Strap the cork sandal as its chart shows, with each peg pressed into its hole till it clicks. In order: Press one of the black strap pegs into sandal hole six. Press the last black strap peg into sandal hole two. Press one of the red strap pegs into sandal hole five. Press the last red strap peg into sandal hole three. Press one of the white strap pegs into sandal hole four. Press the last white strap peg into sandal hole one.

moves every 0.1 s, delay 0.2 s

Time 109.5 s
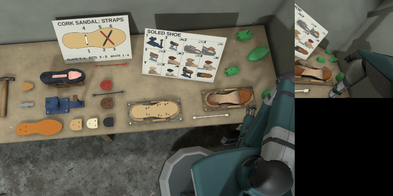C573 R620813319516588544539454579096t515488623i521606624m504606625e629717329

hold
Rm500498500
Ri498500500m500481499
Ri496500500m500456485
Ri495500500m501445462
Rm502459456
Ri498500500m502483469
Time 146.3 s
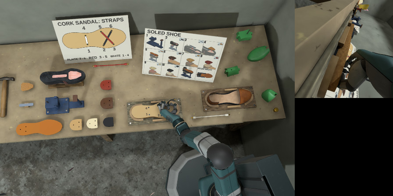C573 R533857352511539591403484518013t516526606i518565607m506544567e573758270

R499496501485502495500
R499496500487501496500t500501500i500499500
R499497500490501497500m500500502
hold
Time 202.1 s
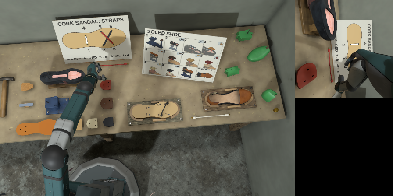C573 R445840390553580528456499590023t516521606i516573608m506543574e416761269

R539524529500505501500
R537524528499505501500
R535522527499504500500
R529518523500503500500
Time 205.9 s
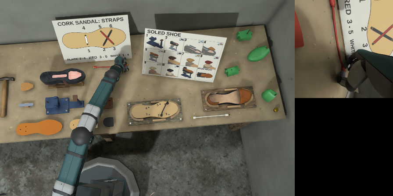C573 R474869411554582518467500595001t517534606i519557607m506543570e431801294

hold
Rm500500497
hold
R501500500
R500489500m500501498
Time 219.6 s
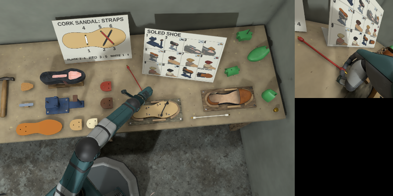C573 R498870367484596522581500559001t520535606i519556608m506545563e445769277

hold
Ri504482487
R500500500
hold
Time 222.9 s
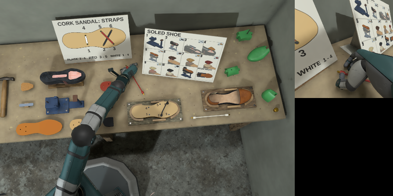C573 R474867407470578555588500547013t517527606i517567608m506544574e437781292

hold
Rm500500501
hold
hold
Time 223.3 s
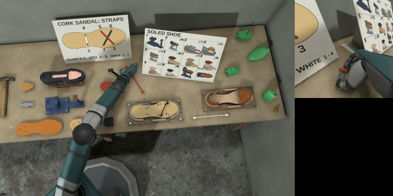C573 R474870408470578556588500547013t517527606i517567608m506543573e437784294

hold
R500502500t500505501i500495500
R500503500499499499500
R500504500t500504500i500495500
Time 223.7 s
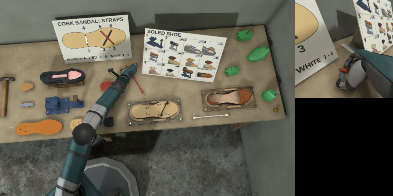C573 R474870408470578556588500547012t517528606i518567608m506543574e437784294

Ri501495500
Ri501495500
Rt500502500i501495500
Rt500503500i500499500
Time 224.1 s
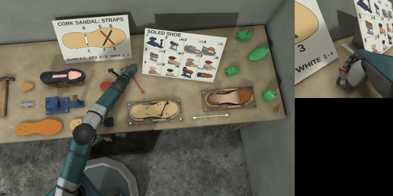C573 R474870408471578555588499548004t518532606i518560608m506543574e437784294

Rt499503500
Rt500505497i501493496m500500499
Rt501512493i503486492m500500497
Rt502518489i504481488m500500497
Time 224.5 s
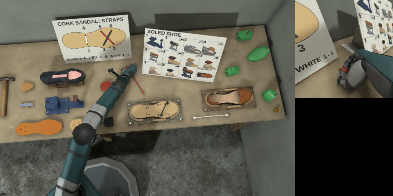C573 R474870408471578555588499548002t518534606i519559608m506543573e437784294

Rm500500497
Rm500500497
Rm500500497
Rt502518489i504482489m500500497
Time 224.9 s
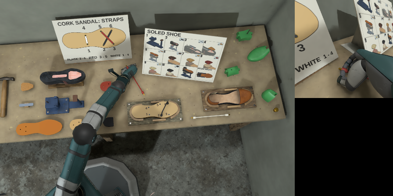C573 R474870408471578555588500548000t518535606i519557607m507544570e438784294

R500500500
R500489500m500500497
R500476500500499499500
R501471498498495494500t501515491i503485491m500500497
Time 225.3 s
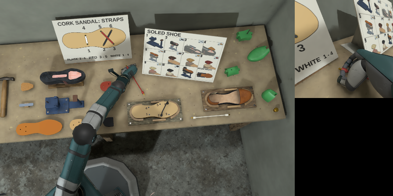C573 R474870407471579554588500548000t518535606i519556608m507544566e438784294

R502474496495491489500t500511494i502489494m500500497
R503478496494489487500t500508495i502491495m500501498
R504481497493489487500
R504484497493489487500m500501500
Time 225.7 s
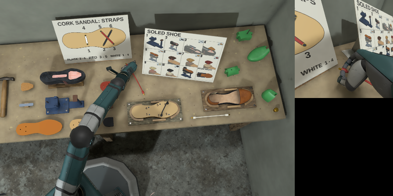C573 R475858406475584548583492556000t518535606i518556608m507544563e436778290

R503485496494489487500
R502484495494489487500
R503484495494488487500
R503485495494488487500
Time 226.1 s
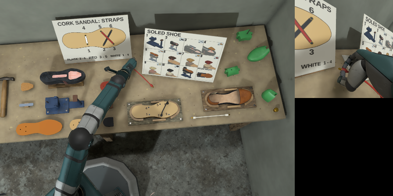C573 R477852404485592536569483570001t518534606i520556608m507545562e436775288

R503485494494489487500
R504484493494489487500
R504485492494488487500
R504486492494488487500
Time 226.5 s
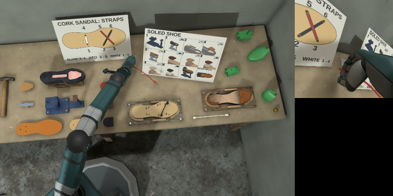C573 R479845401499597526552478583001t518534606i520556608m507545562e435772285

R504485491495489487500
R504486489495489487500
R505486488495489486500
R508488486495489486500
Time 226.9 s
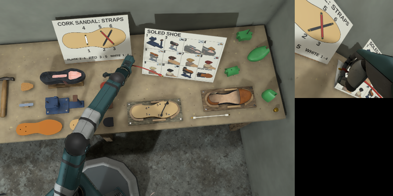C573 R481838397515597519532477592001t518534606i520556608m507545562e434769282

R511491483495490486500
R515495480496491485500t502509496
R519499476497491484500
R524503472497493483500
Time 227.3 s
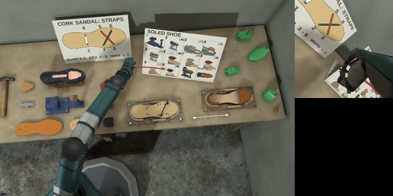C573 R486834390533593516511479597001t518534606i520556608m507545562e433764277

R530507469497494483500
R534511466497496483500
R536514464497497483500
R537514463497497482500
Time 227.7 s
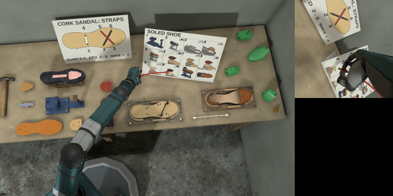C573 R498835378554582517496483598001t518534606i520556608m507545562e434760271

R537512463496498482500
R535506463495499482500
R533501464494499483500
R528500468494499485500t502510495
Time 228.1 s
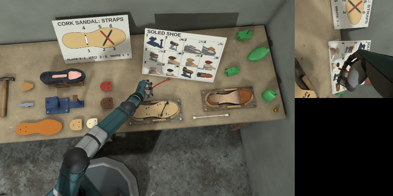C573 R514840362574566516488490599001t518534606i520556608m507545562e438758266

R521502474495500488500
R512510484497500493500t502509495
R505517494t501509496
R502514499
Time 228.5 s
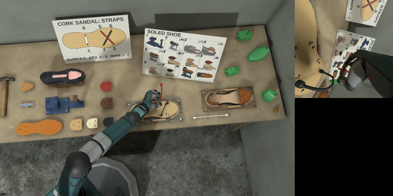C573 R524840350585551513485500599001t519534606i520556608m507545562e440757262

hold
hold
hold
hold
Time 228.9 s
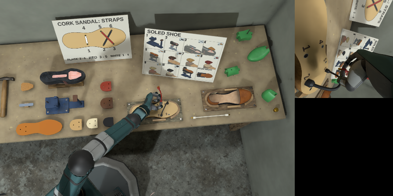C573 R525845349586550512486501599001t519534606i520556608m507545562e442758263

hold
hold
hold
hold
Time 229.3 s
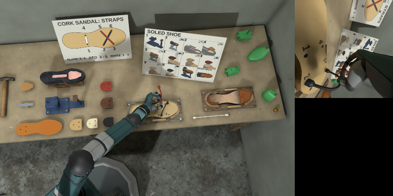C573 R525845349586550512486501599001t519534606i520556608m507545562e442758263

hold
hold
hold
R499512500501502503500
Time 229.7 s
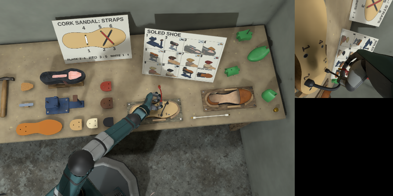C573 R525845349586550512486501599001t519534606i520556608m507545562e442758263

R499523500502503507500
R499525500502503507500
R499520500502503506500
R499513500
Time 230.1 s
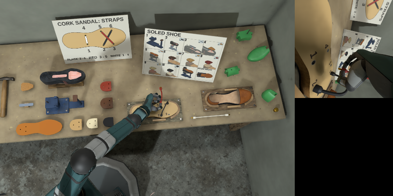C573 R525852349583555511489498599001t519534606i520556608m507545562e444760265

R499506500
R499503500
R499502500
R500502500
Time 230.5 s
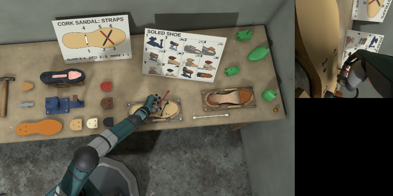C573 R524856349581558510491496599001t519534606i520556608m507545562e446762267

R500502500501500500500
hold
Rt502510495
Rt502509496
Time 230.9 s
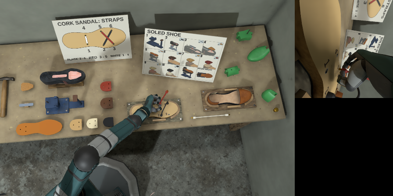C573 R524857349581558510491495599001t518534606i520556608m507545562e446763268

hold
Rt502511494i501490494
Rt502513493i501489493
Rt502510495i501491495
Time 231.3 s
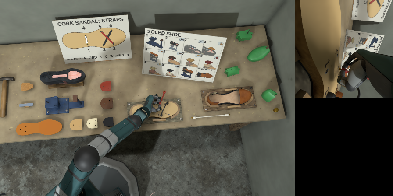C573 R524857349581558510491495599001t519534606i519556608m507545562e446763268

Rt502509496i501492496
hold
R500501499502501501500
R500502499504502501500
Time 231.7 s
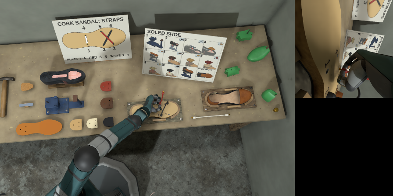C573 R524857349581558510491495599001t519534606i519556608m507545562e446763268

R500503499504501500500t502510495i502491495
R500504500504501500500t502512494i502489494
R500505500504501501500t502514493i502488493
R500505500504501501500t503516491i503486491
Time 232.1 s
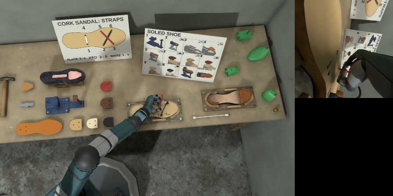C573 R524858349581558512493490599001t519534606i519556608m507545562e446763268

R500505500504501500500t503518490i502484490
R500505499503501500500t504519488i501482487
R500504499i503482488
hold
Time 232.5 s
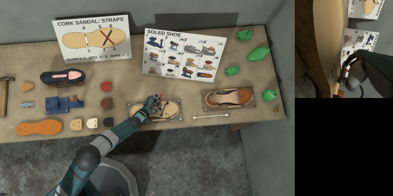C573 R524859349581558514495484599001t517535606i520556608m507545562e447764269

R500503500500500500500t505519489i504483489
hold
hold
hold
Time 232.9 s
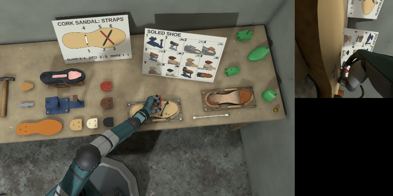C573 R524859349581558514495483598001t517535606i519556608m507545562e447764269

hold
hold
R500502500t503511494i502490494
R500500500t500501500i500499500
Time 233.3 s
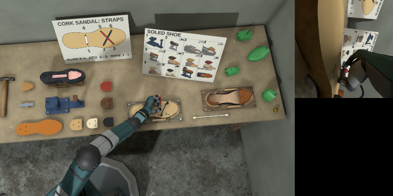C573 R524859349581558514495483598001t517535606i519556608m507545562e447764269

Rt500498500i500502500
R500500500t500496501i500504500
R501498501497499501500t500493499i499508499m500499502
R501495501493498501500t501492500i499508500m500499506
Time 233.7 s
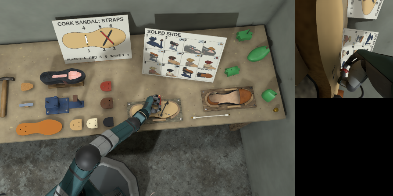C573 R524859349580558514495483598003t517533606i518558608m507545562e447764269

R500494500491498502500t501497500i499505500
R500494500491498503500t501501500m500500506
R500495500493498502500t500502500m500500506
R500497500495499501500
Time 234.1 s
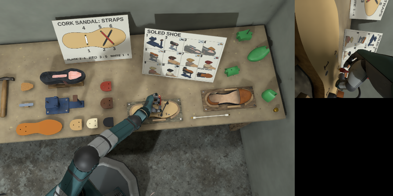C573 R524857349579561509493494600013t517526606i517566608m507544568e446763267

R500498500m500500503
Rm499500502
Rm499500502
hold
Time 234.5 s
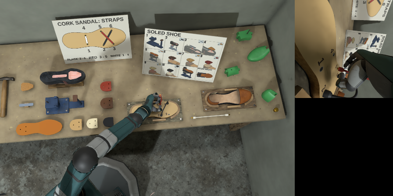C573 R524856349578563507491499600012t517528606i517566608m507543573e445762267

hold
hold
hold
hold
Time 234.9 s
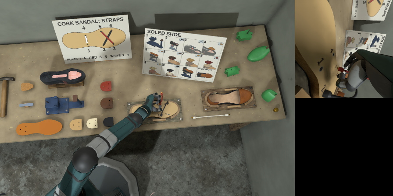C573 R524856349578563507492499600012t517528606i517566608m506543574e445762266

hold
hold
Rm501501501
hold
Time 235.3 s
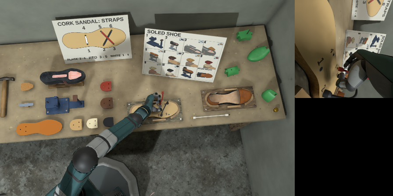C573 R524856348578563507492499600012t517528606i517566608m506543574e445762266

Rt500505500i500495500m500501500
R501500501m500500499
Ri500495500
R500501501i500495500
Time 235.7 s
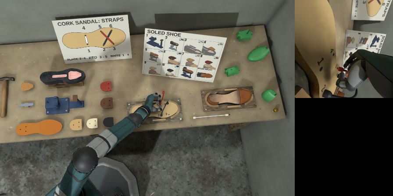C573 R524856349578563507492499600009t517530606i518564608m506544575e445762266

Rt500501500i500495500
Rt500502500i500495500
Rt500503500i500495500
Rt500499500i500499500
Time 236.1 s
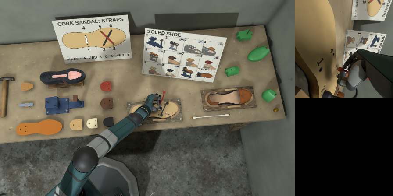C573 R524856349578563507491499600002t517533606i518558608m507544574e445762267

R500500500t501506497i501493496m500500499
Rt502513493i503487492m500500497
Rt503517490i504484489
Rm500500497
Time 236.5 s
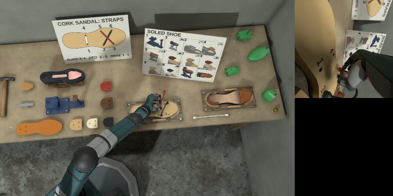C573 R524856349578563507491499600001t517534606i519556608m507544573e445762267

Rt502514492i503486491m500500497
Rt501510495i502490494m500500497
Rt501509495m500500497
R500500500501500500500m500500497
R500502499505502501500m500500497
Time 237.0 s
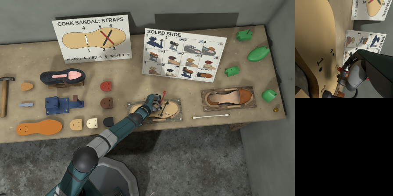C573 R524856349578563507491499600000t517535607i518556608m507544568e445762267

R500503499508504501500
R500505499509504501500t502510495i502489494m500500497
R500506499509503501500t503512493i503488492m500501498
R500507500507502500500t503514492i503486491
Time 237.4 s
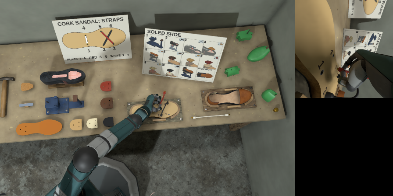C573 R524856349577563510495491599000t517535606i518556608m507544565e445762267

R500509500505502500500t504516491i504484490m500501499
R500510500504501501500t504518490i504483488
R500510500503501501500t505520489i505481487
R500510500502501500500i504481487
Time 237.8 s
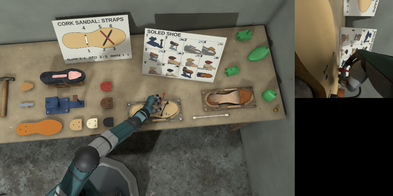C573 R524857348578562513499480598001t515535606i518556608m507545563e446763268

R500509500503501500500t505520488
R500509500
R501509500501501500500
hold
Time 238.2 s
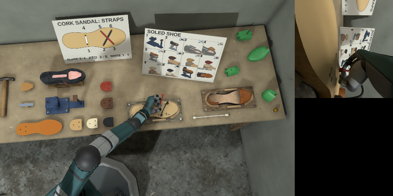C573 R524858348578561515500476597001t514535606i519556609m507545563e447764268

R500509501500500500500
hold
hold
hold
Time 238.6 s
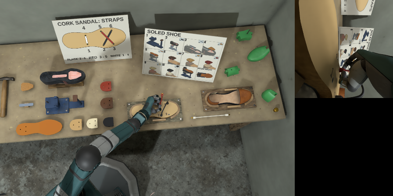C573 R524858349578560516500474597001t514535606i519556609m507545563e447764269

R500505500i504480486
R500501500t505516491i503484489m500499501
R501500501495499500500t504506497i501496495m500499505
R502499501491498500500t503495500i499508498m499499510
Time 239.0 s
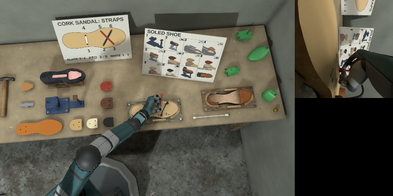C573 R524858349578561516500475597001t514535606i519556609m507545563e447764268

R502498501490497500500t502491500i498512499
R499497500491497500500t502491500i498513501m500500503
R485492499495496499500t501494501i499506501m500500503
R471485499500496499500t500498500i500501500m500500503
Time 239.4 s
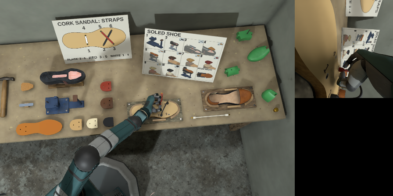C573 R524857349577562511497487599010t517529606i518565607m506544571e446763268

R466474504506496497500
R469466511510496496500t500501500i500499500
R472464515511496496500
R474466515511496497500
